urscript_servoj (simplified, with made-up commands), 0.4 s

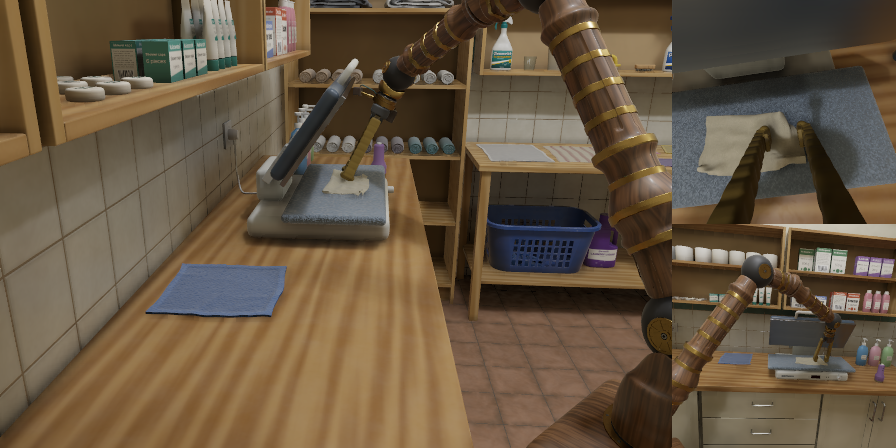R joints 13 31 86 28 52 -74, 1009 -105 1011, 30 31 -90, 71 -70 0, 52. Camera -241 1030 1415, 72 -62 -32, -65 -76 0
servoj([0.2253, 0.5455, 1.5045, 0.4923, 0.9071, -1.2845])
rq_move(161)

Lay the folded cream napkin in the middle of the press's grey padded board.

servoj([0.2334, 0.5124, 1.4998, 0.4791, 0.9395, -1.2725])
rq_move(149)
